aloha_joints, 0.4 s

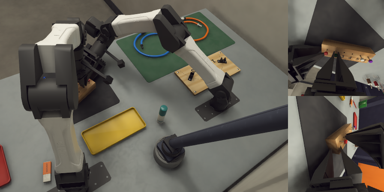R joints 32 58 60 41 30 24, 405 97 831, -30 83 -47, -15 45 88, 26. L joints 27 17 99 57 99 49, 365 134 858, 19 7 -98, -38 92 0, 9. Camera -139 265 1523, 43 -37 -82, -54 -84 9
[0.477, 0.292, 1.721, 0.996, 1.721, 0.859, 0.12, 0.553, 1.018, 1.047, 0.720, 0.527, 0.424, 0.35]

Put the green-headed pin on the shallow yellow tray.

[0.477, 0.273, 1.654, 1.078, 1.720, 0.858, 0.10, 0.553, 1.018, 1.047, 0.720, 0.527, 0.424, 0.34]
